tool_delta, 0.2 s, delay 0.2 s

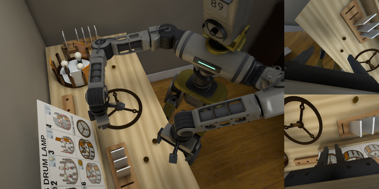R -141 780 395, 0 100 0, 34 0 -94, 22. L 144 723 265, 0 100 0, -83 0 55, 110. Base. Camera 969, 3 81 58, 100 -4 0

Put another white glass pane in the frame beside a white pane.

R520611500499500499500 L500500500500500500500 B500500500
